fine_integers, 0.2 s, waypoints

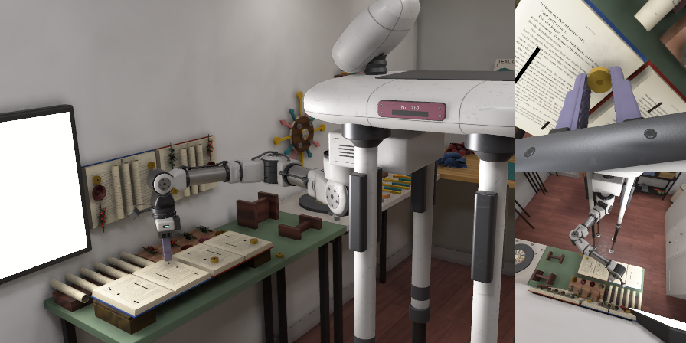R 741 205 99, -1 1 -100, 82 -57 -1, 23. Base. Camera -456 1153 723, 64 -73 -25, -76 -65 -5
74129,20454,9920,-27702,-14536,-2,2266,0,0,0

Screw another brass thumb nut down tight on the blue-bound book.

74124,20450,8920,-27616,-14665,-81,0,-18,-11,1
